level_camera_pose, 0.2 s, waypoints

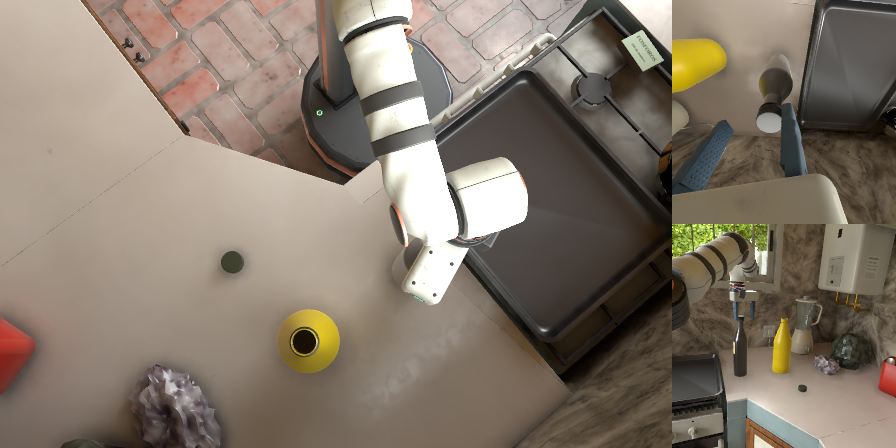R 143 732 129, 0 100 0, 51 0 86, 74. Camera 1030, 0 98 19, 100 0 0
R536683282500600500551500586074

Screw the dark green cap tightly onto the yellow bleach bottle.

R536680283
